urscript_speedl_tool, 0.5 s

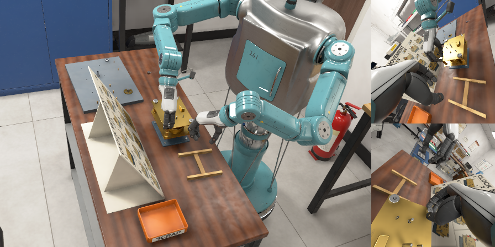R 51 922 983, -1 100 -5, 0 -5 -100, 8, tips 12 36 124, 25 58 125, 6 59 125. L 168 861 864, 0 100 0, 92 0 -39, 33, tips 16 -23 124, 21 -71 126, 4 -71 126. Base. Camera 1892, 8 68 73, 99 -12 0

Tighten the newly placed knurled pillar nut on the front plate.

speedl(in_tool([0.002, 0.001, -0.001, 0.01, -0.08, 1.71]), a=5) # right
rq_move(255) # right
set_thumb([0.002, -0.001, 0.002]) # right
set_index([0.000, -0.002, -0.001]) # right
set_middle([0.000, 0.000, 0.000]) # right
speedl(in_tool([0.000, 0.000, 0.000, 0.00, 0.00, 0.00]), a=5) # left
rq_move(165) # left
set_thumb([0.000, 0.000, 0.000]) # left
set_index([0.000, 0.000, 0.000]) # left
set_middle([0.000, 0.000, 0.000]) # left
set_base([0.000, 0.000, 0.000])
